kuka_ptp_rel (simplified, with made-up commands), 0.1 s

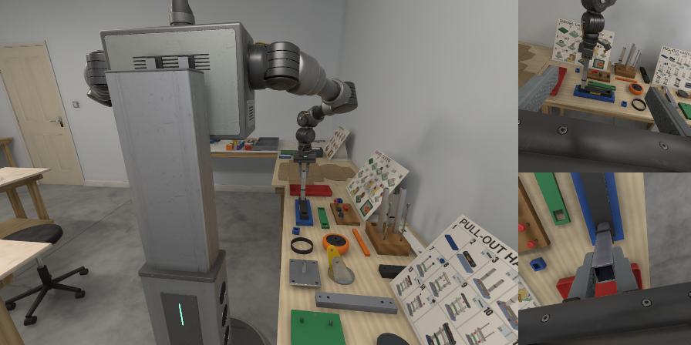R joints 73 42 -102 81 -66 -8 128, 526 -365 943, 0 0 -100, -1 100 0, 22. L joints 82 47 -119 111 12 25 -113, 469 72 1188, 0 -99 -15, -100 0 0, 110. Torso joints 934. Base. Camera -625 -291 1353, 94 13 -33, 13 -99 -2

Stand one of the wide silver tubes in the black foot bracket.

R: PTP_REL {A1 -0.01, A2 -0.09, A3 -0.01, A4 -0.08, A5 0.01, A6 -0.04, A7 -0.01}
R: GRIP(31.6)
